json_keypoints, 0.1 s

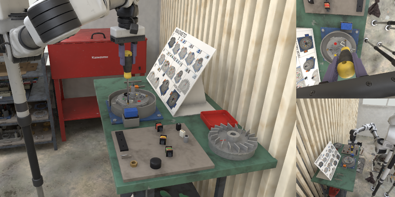R 571 66 214, -1 2 -100, -86 -50 0, 31. Base. Camera 636 -888 519, 1 90 -43, 100 0 2
{"arm": {"points": [572.3, 63.8, 334.4, 592.6, 78.7, 214.4, 548.5, 53.0, 214.6]}, "base": [0.0, 0.0, 0.000]}

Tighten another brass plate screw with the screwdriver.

{"arm": {"points": [571.7, 63.8, 336.5, 589.8, 77.1, 216.5, 551.3, 54.7, 216.5]}, "base": [0.0, 0.1, 0.000]}
